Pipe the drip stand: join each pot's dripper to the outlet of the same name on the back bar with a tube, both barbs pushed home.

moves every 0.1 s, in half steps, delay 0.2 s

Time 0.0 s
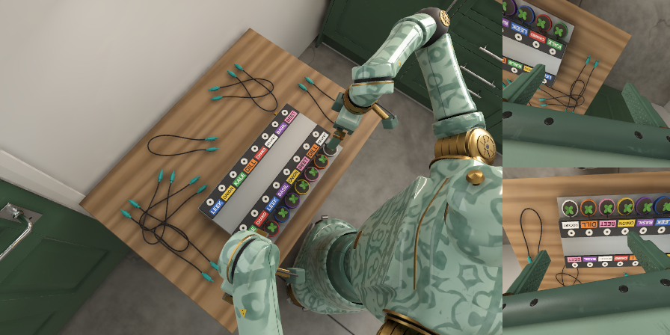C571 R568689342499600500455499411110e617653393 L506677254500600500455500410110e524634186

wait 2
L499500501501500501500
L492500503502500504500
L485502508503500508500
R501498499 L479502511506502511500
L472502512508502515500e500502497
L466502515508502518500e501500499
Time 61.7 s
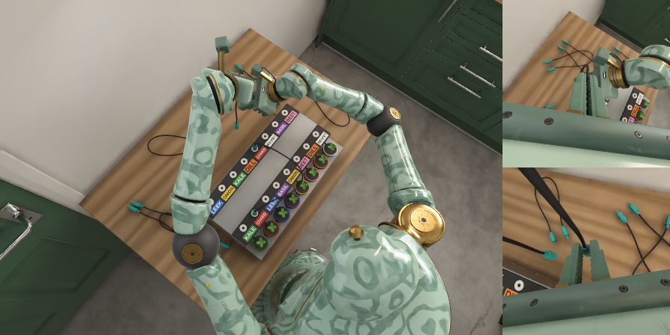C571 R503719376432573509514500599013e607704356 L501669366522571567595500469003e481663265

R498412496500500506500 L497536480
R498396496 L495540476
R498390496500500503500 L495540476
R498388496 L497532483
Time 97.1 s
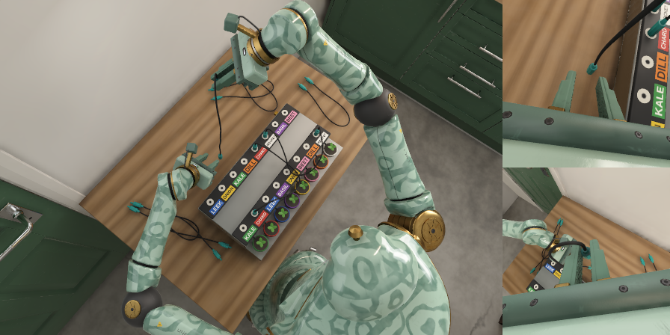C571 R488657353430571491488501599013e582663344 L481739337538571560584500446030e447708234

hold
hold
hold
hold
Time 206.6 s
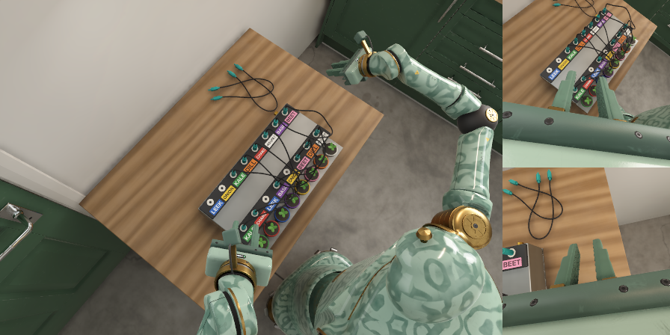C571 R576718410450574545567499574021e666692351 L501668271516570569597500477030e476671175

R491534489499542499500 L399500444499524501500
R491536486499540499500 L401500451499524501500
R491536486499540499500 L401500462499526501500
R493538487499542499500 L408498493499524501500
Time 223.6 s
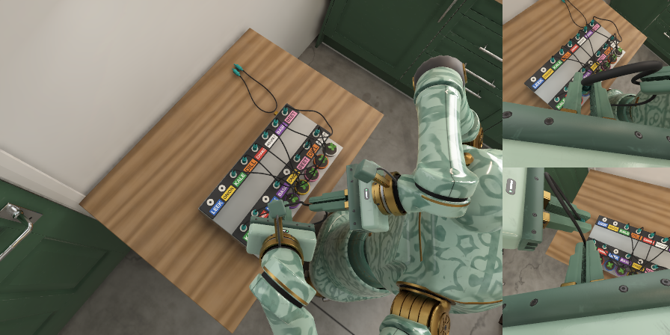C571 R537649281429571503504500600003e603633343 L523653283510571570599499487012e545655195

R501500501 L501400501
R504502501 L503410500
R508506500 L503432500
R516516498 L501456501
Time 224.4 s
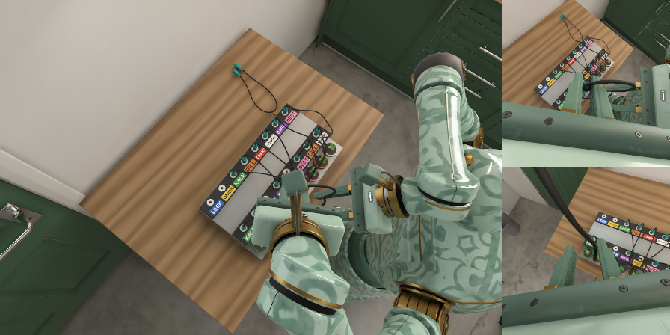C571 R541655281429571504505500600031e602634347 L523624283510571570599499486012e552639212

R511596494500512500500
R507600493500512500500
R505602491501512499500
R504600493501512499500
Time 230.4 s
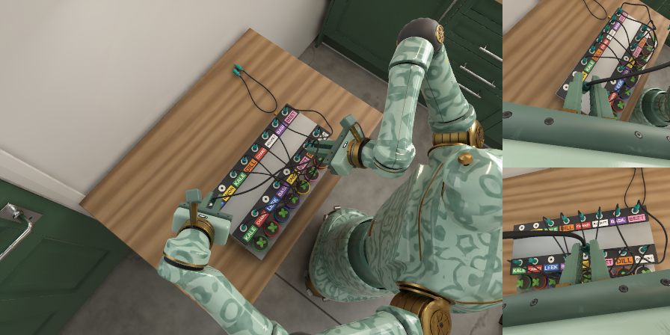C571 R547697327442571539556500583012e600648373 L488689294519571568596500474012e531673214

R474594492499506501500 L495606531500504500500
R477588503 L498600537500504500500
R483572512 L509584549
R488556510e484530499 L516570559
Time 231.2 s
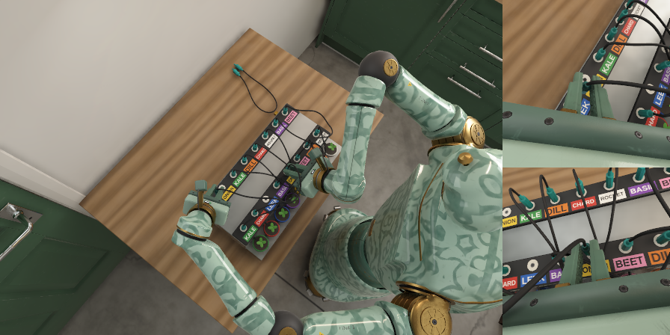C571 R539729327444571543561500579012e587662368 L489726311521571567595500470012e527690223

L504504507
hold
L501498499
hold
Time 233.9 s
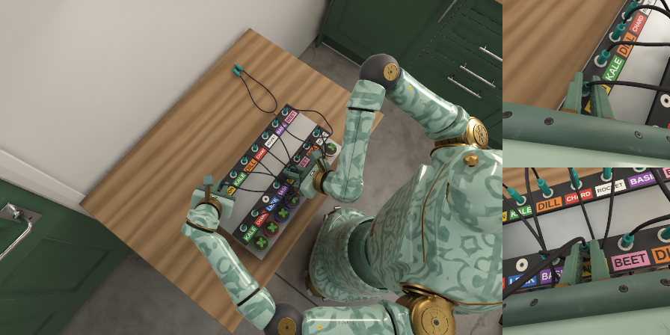C571 R540733327443570544562501579012e586663367 L491734315520571567595501470012e527695225

R500496497497498497500 L501496499e500490494
R500496497499498499500 L501494499e501488499
hold
R500494497
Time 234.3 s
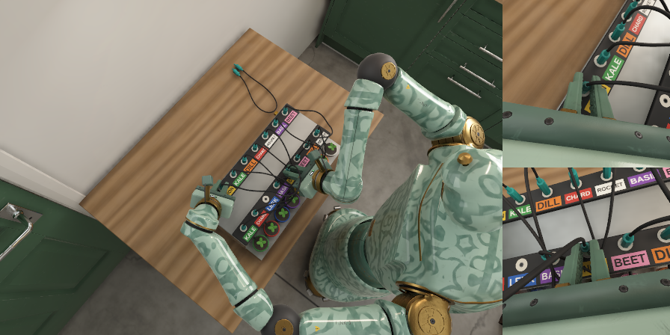C571 R540733327444571543561501579012e587663367 L491734315521571567595499470012e527694224

hold
R500496497500500503518 L501494499501500501518
L501496499
R503500497
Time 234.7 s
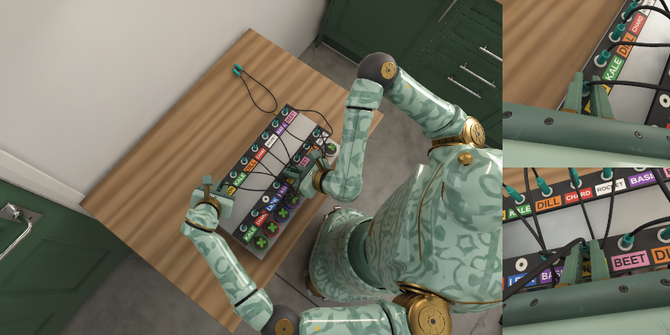C571 R540733327444571543561501579027e587662367 L491733315521571568595500470029e527693224

R504500498 L498502496
R510494495501500499500 L497494489
R522476485 L494476472
R535456472 L490456458
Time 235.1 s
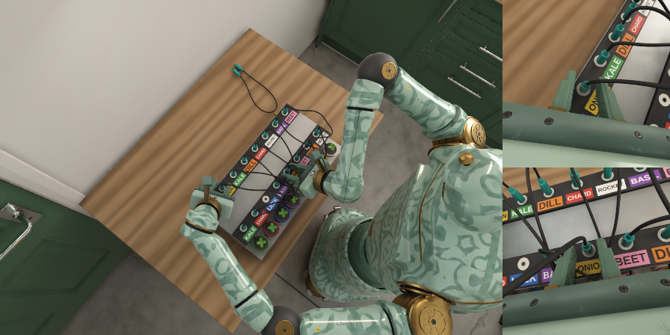C571 R540732327444571543561501579030e587662367 L491733314521571568595500470030e527693223

R547438465 L484436444
R554424460 L483424437
R555418459 L481416430
R554414460501498499500 L485414428
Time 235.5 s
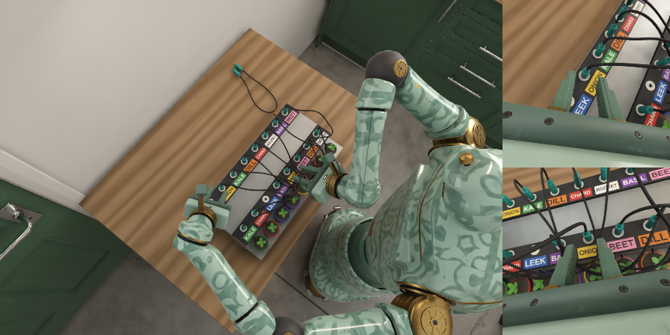C571 R549720320444570543561501579030e590653362 L488721304521570568596500470030e528687217

R544410473501492499500 L497414431500498500500
R529410492499484499500 L514416433
R508422524499476499500 L533422433500494500500
R489440553499470499490 L548428432500492500500
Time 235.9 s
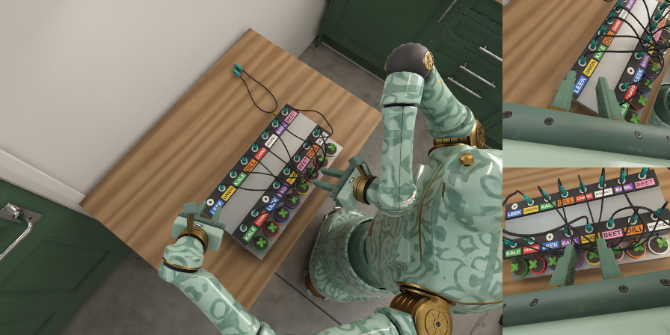C571 R558702314442571540556500583030e598642362 L487703289520570568596500472030e531679208

R477466580500466497500 L557440425500490500500
R470486596500464497500 L564450420499492499500
R468498604501464499500 L568458416499492499500e554494414
R469502606500464500500 L568458416499492499500
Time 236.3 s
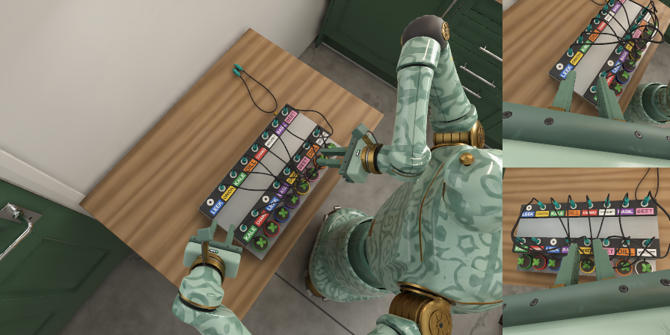C571 R554693328435572524535500594020e611646385 L497690273515570570598501478030e539676190

R471502604499464499500 L566458419500490500500
R471500604500466497500 L560456428500492500500
R469500606501466499500 L545466444499494499500
R469500606501464499500 L529476464
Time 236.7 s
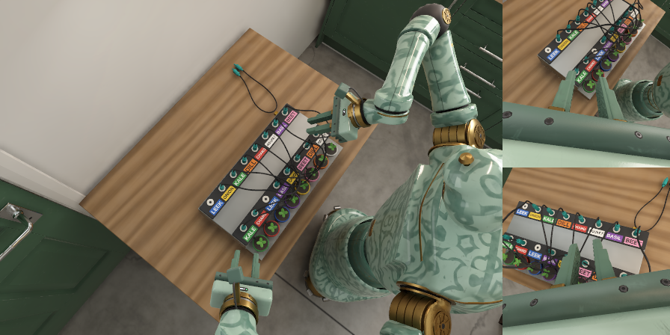C571 R548694350432573506510501600020e627662406 L510681257510570571599501485030e550677174

R471502604500464497500 L515488484
R469502603500464497500
R472508597501462499500
R476518590501462499500
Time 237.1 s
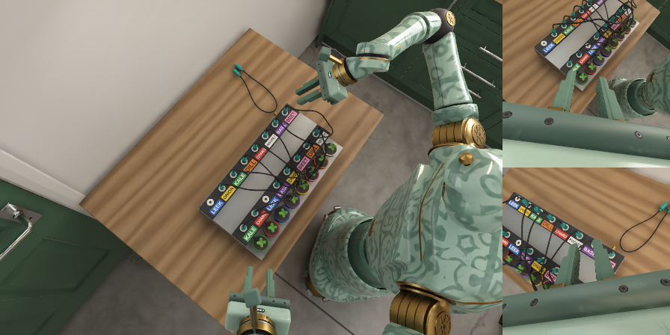C571 R541694372434574489484501599020e639674413 L514678252509570570599500486030e553677171

R482542566501462499500
R488570541501462499500
R495594520501462499500
R499608510501464499500
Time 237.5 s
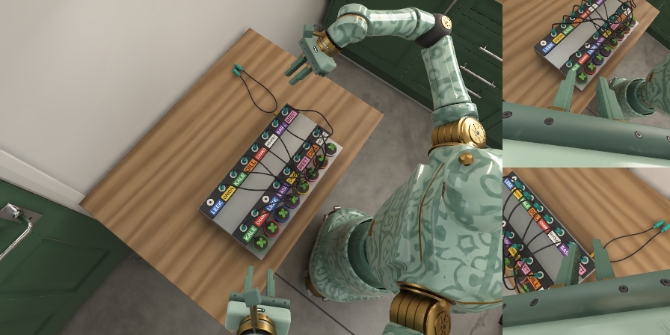C571 R537702387440575472458501591020e640681415 L514678252510570570599500486030e553677171

R500614506501464499500
R502612504501462499500e482536499
R500608503500466500500
R500602500500472500500
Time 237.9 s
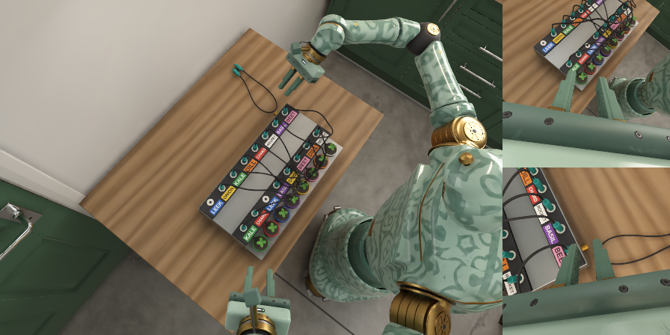C571 R537725389450576458436501577020e637689415 L514678252510570570599500486030e553677171

R499590499500484500500
R501500499500500500500
hold
hold
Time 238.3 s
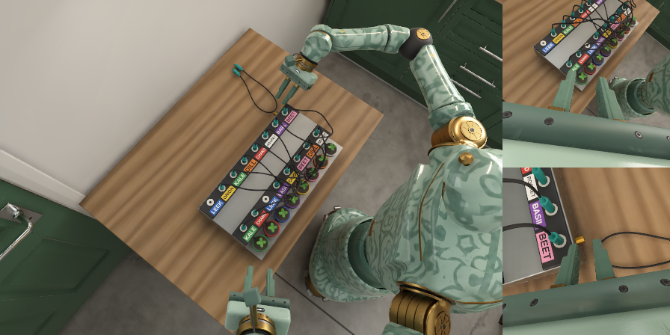C571 R537735389454576453429501571020e635693415 L514678252510570570599500486030e553677172

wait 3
R500502500
R499508501
R499512501
R500500500
hold
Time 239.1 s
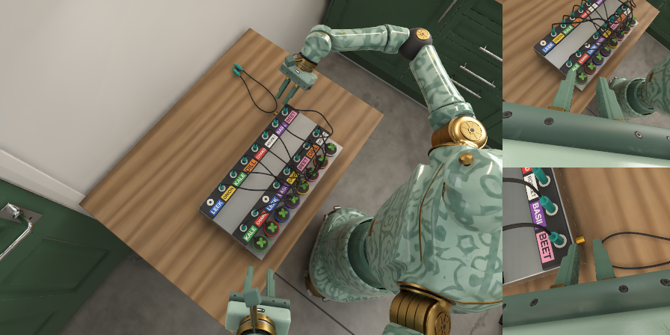C571 R537735389454575453429501571020e635693415 L515678252510570570599500486030e553677171

hold
hold
hold
hold
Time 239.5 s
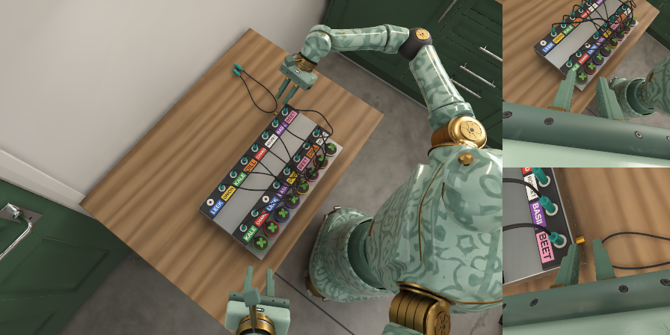C571 R537735389454576453429501571020e635693415 L514678252510570570599500486030e553677172

hold
R500502500500500500496
hold
R500500500500500500496
hold
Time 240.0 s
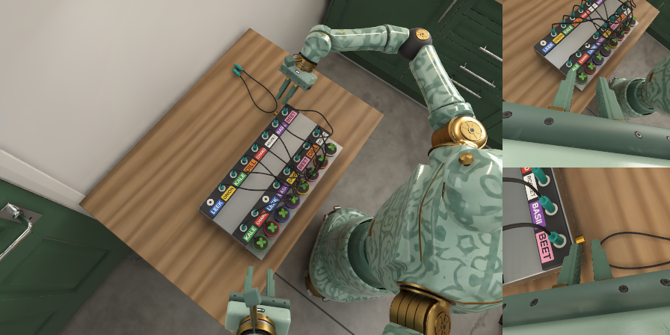C571 R537735389454576453429501571016e635693415 L514678252510570570599500486030e553677172

R501498499501500501497
hold
R500498500500500500497
hold
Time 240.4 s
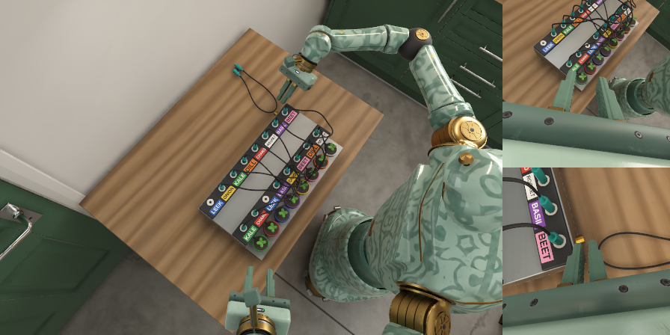C571 R536735389454576453429501571008e635693415 L514678252510570570599500486030e553677172

hold
R503500500
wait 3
R500498500500500500520
hold
hold
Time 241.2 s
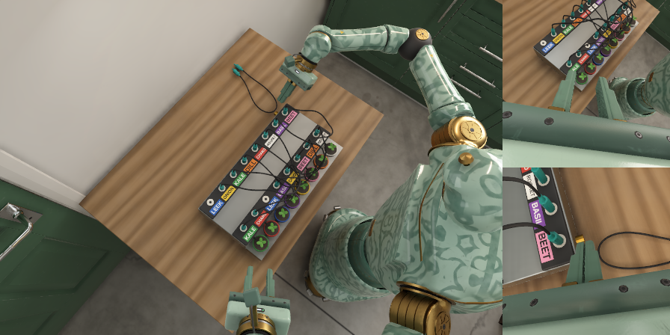C571 R537735389454576453429501571000e635693415 L514678252510570570599500486030e553677172

hold
R503496497
R503488497
R503480497
R501476499
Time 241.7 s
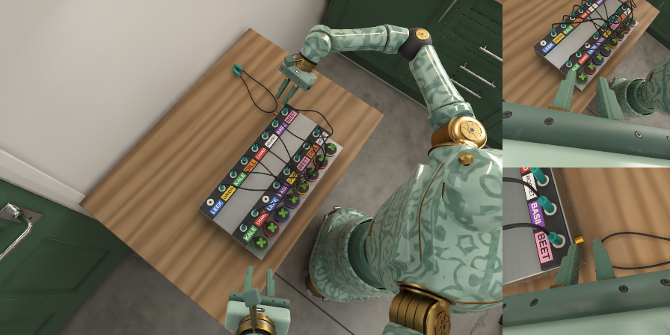C571 R536735390454576453429501571020e635693415 L514678252510570570599500486030e553677172

R501482501
hold
hold
hold
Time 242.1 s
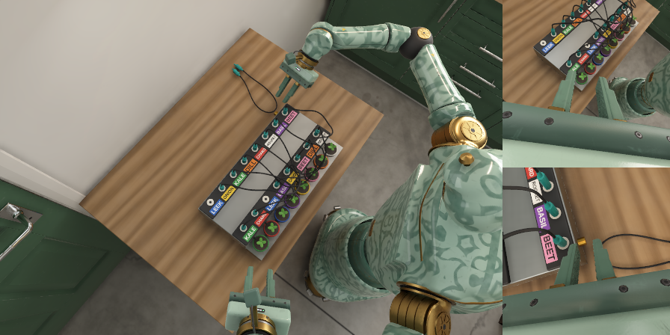C571 R537731389454576453429501571021e635692415 L514678252510570570599500486030e553677172

hold
R504502501
R506502505
R507502507
R507502507503498500500
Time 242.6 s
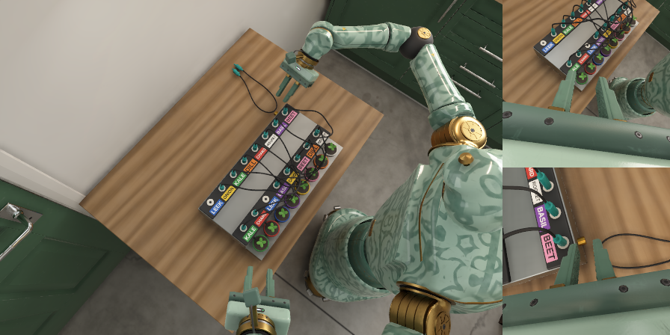C571 R537731390454576453429501571021e635692415 L514678252510570570599500486030e553677172

R507504507
R507502507
R507502507
R506502505
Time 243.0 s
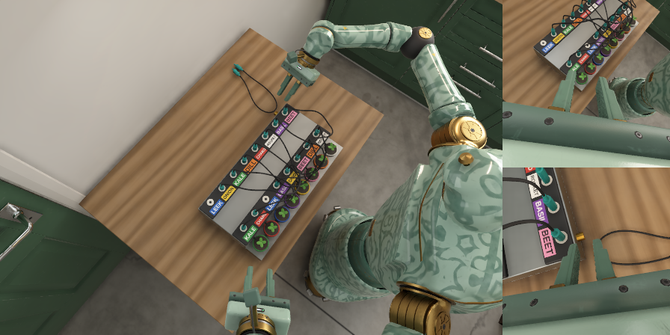C571 R538732391455576454429500570021e636692415 L514678252510570570599500486030e553677172

R504506504
R503510500
R501512499
R501510499
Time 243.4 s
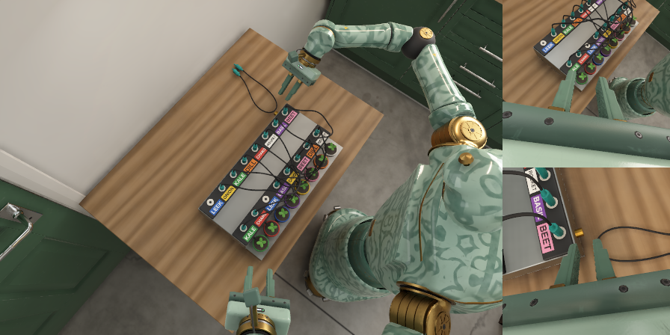C571 R539734392455576454429500570021e637692415 L514678252510570570599500486030e553677172

R500510500
R500510500
R500512500
R503512500
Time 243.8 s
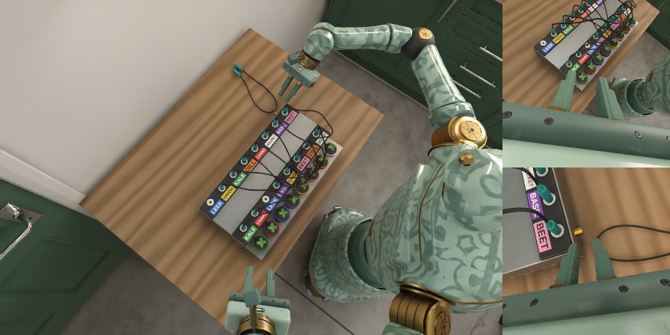C571 R539736392455576454429500570021e637693415 L514678252510570570599500486030e553677172

R501498499
hold
R500498500
hold
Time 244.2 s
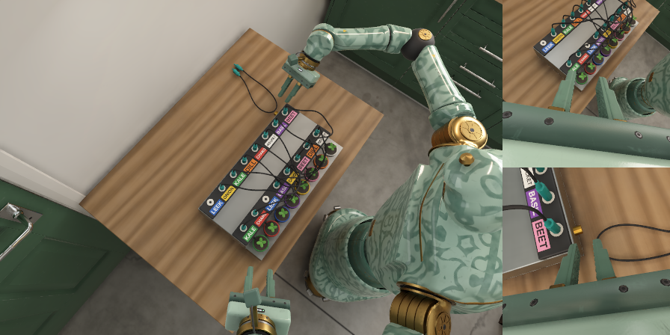C571 R539736392455576454429501570021e637694415 L514678252510570570599500486030e553677171

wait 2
R500500500
R501500499500500500496
hold
R500500500500500500496
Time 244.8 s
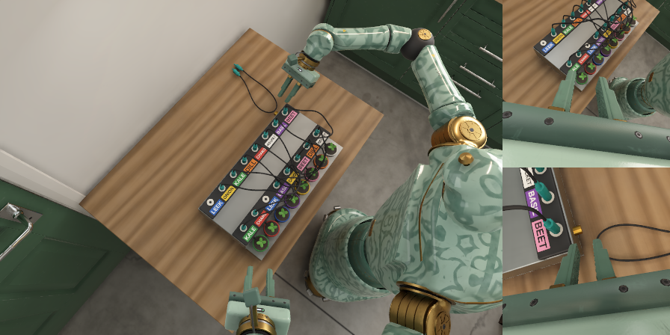C571 R539736392455576454429500570021e637694415 L514678252510570570599500486030e553677172

hold
R501500499501500501497
hold
R501498501500500500497
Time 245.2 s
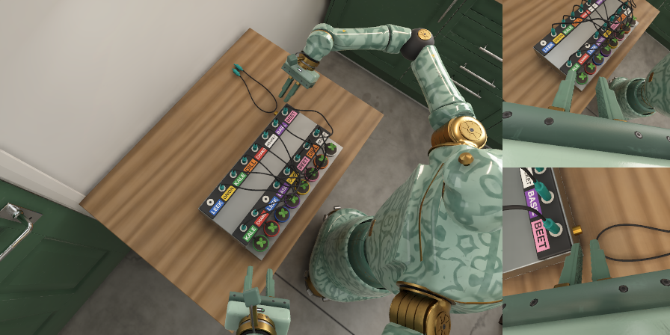C571 R539736392455576454429500570010e637694415 L514678252510570570599500486030e553677172

R501498501
R500498500500500500497
hold
hold
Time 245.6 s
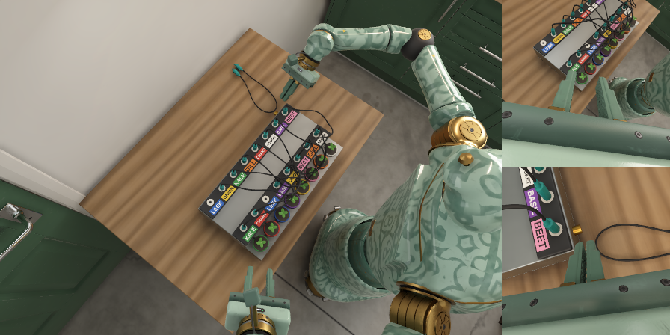C571 R539737392455576454429500570000e637694415 L514678252510570570599500486030e553677172

R501498499500500500520
hold
hold
hold
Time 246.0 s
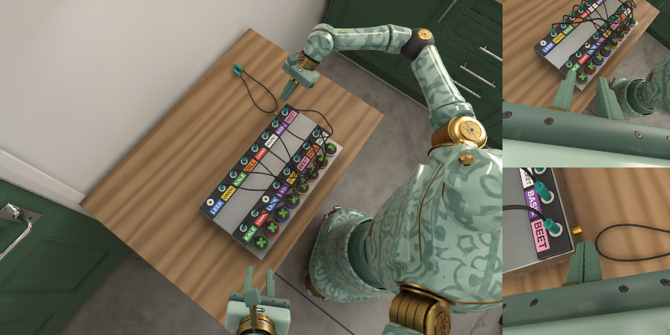C571 R539736392454576454429500570020e637694415 L514678252510570570599500486030e553677172

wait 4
R500488500500498500500
R496472499500496500500
R490450499500494500500
R486440498500494497500
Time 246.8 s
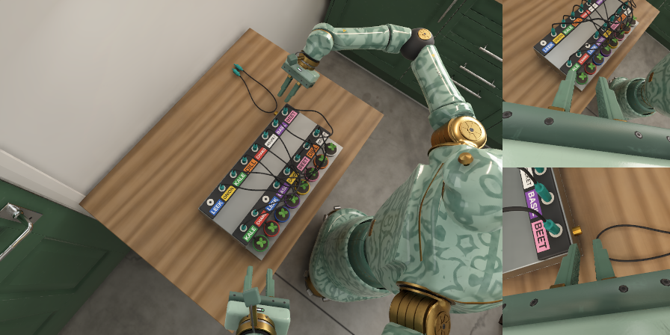C571 R538734392455576454428500569020e636693415 L514678252510570570599500486030e553677172

R486450498
R486476495500496500500
R489512495
R491536495
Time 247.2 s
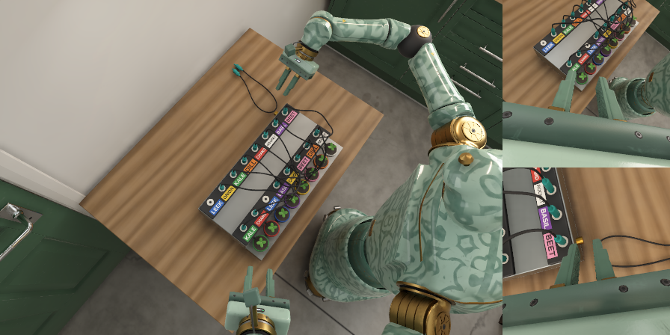C571 R536725392457577452426500567020e632689414 L514678252510570570599500486030e553677172

R497538494
R498524496
R501510499
hold
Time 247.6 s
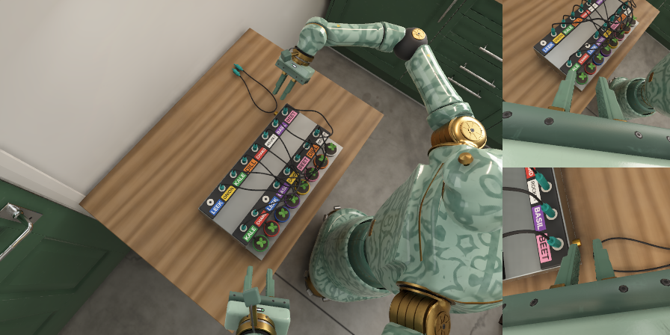C571 R534731391458577452425500566020e630692414 L514678252510570570599500486030e553677172

hold
R500500500
R501500499
R506498500
R513494501
R520494502500502500500
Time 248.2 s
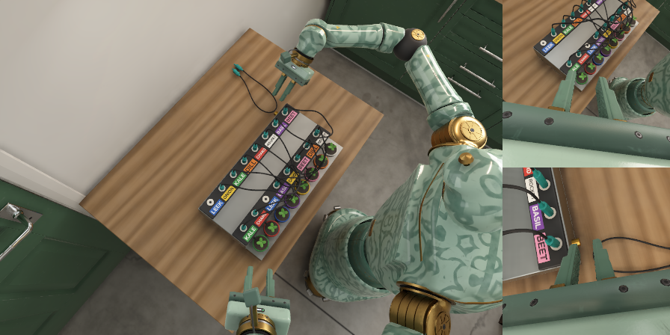C571 R534732391458577452425500566020e631692414 L514678252510570570599500486030e553677172

R524498501
R521500501
R517502500
R508502500
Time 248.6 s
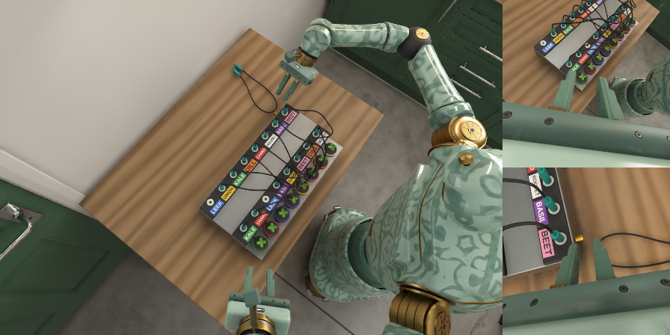C571 R538731391457577452426500567020e635692415 L514678252510570570599500486030e553677172

hold
hold
hold
R501500501500502500500
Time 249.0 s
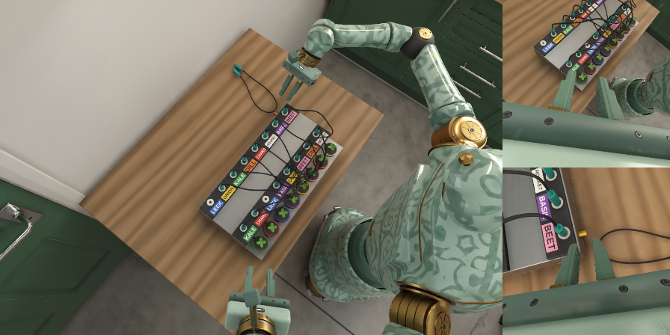C571 R539732391457577452426500567020e636692415 L514678252510570570599500486030e553677172

R503504503500504500500
R504508504500506500500
R504510507500506500500
R503510506500504500500
R501510501
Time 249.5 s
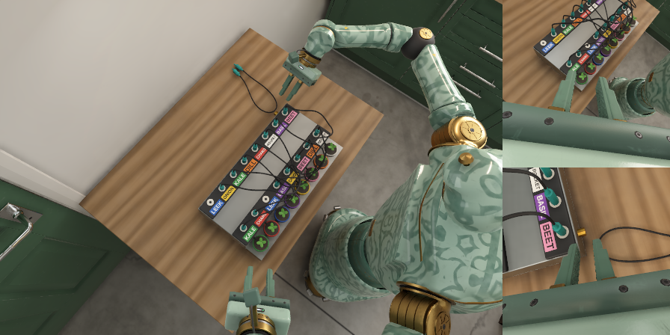C571 R540733392456577454428500569020e638693415 L514678252510570570599500486030e553677172

R501510499
R501510499
R501510501
R501512501
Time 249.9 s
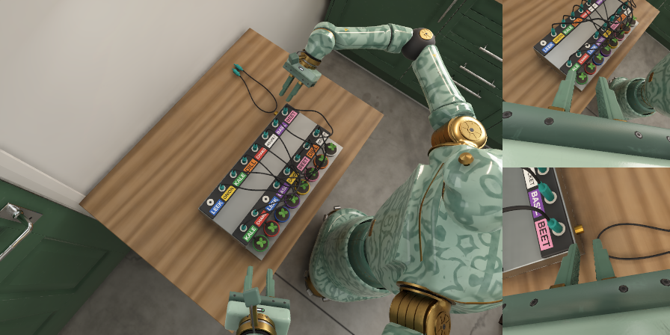C571 R540735392455577454429500570020e638694416 L514678252510570570599500486030e553677172

R501512499
R501512499
R500498500
hold
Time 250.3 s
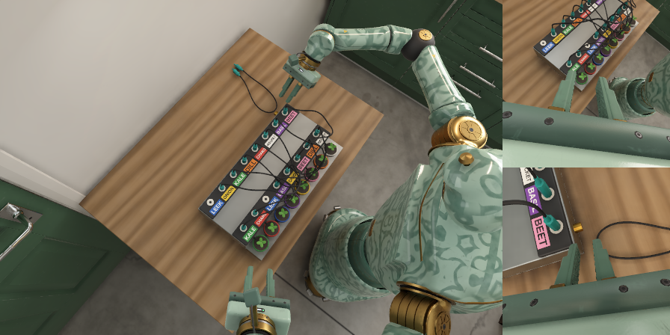C571 R540737393455576454429500570020e638695416 L514678252510570570599500486030e553677172

hold
hold
hold
R501500499
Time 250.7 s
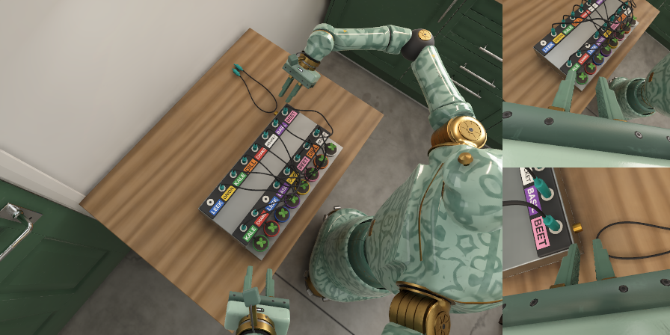C571 R540737393455577454429501570020e638694416 L514678252510570570599500486030e553677172

hold
hold
R501502499500500500496
hold
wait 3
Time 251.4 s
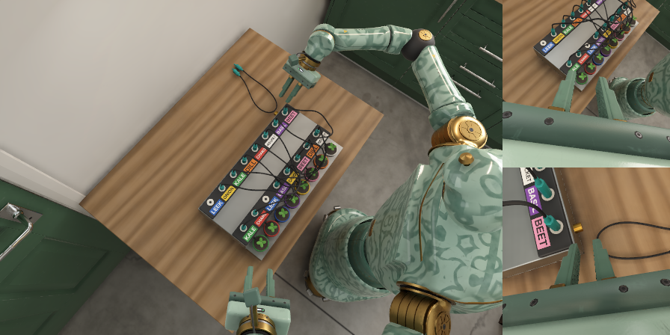C571 R540737393455576454429500570020e638695416 L514678252510570570599500486030e553677172

R500502500501500501496
hold
R500498500500500500497
hold
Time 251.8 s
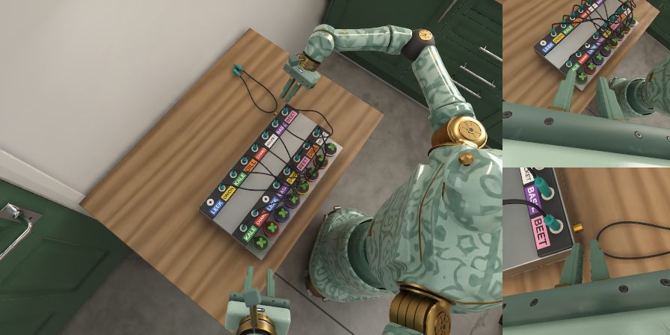C571 R540738392455576454429500570012e638695416 L514678252510570570599500486030e553677172

R500498500500500500497
hold
hold
R503498500
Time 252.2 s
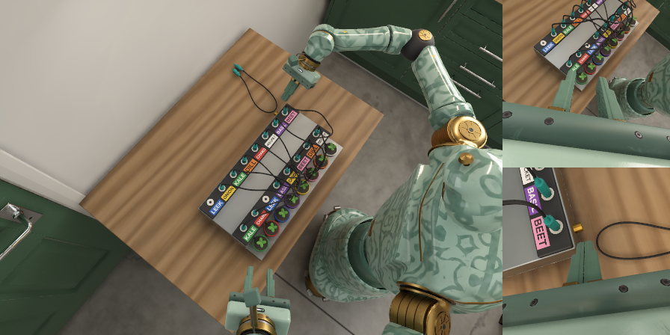C571 R540737392455577454429500570000e638695416 L514678252510570570599500486030e553677172

hold
hold
hold
R500500500500500500520
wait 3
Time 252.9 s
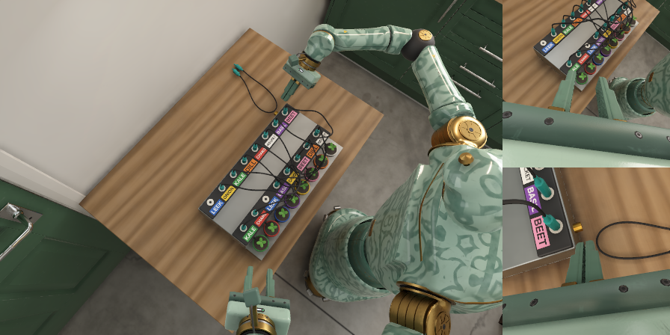C571 R540737393455576454429500570019e638695416 L514678252510570570599500486030e553677171

R504494496
R504488496
R504480496
R504474496
R503482500
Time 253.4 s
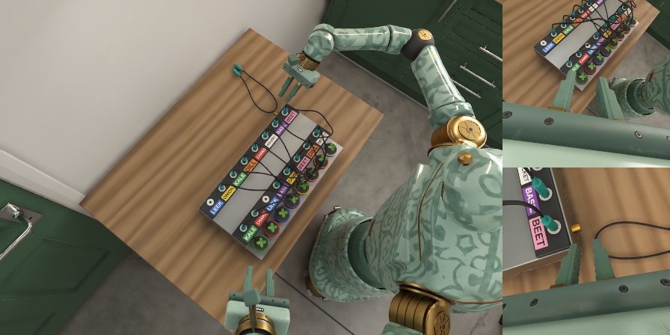C571 R540736393455577454429500570020e638694416 L514678252510570570599500486030e553677172

R500492500
hold
hold
hold
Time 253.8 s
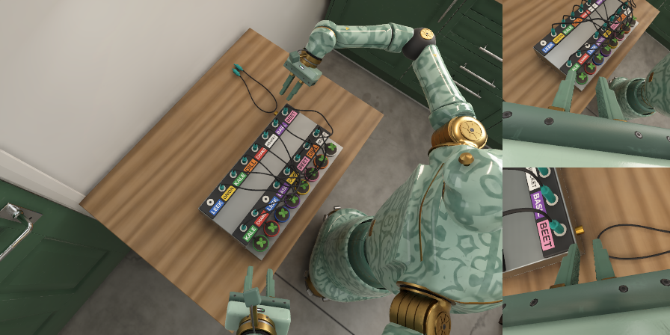C571 R540733393455577454429500570020e638693416 L514678252510570570599500486030e553677172

R501500501
R501504501
R500506503500502500500
R499506501
R499506501
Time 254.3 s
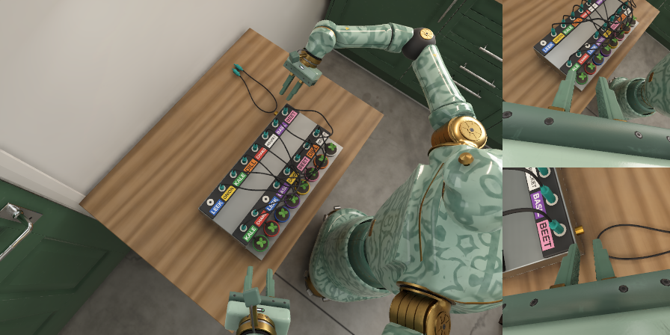C571 R540734393455577454429500570020e638694416 L514678252510570570599500486030e553677172

R500508500
R503510500
R503512500
R501512499
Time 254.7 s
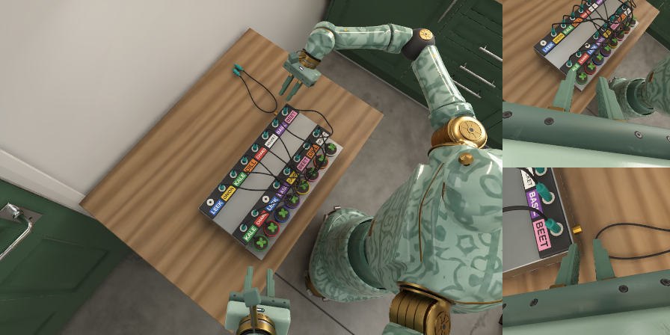C571 R540735393455577454429500571020e638694416 L514678252510570570599500486030e553677172

R500510500
R500498500
hold
hold
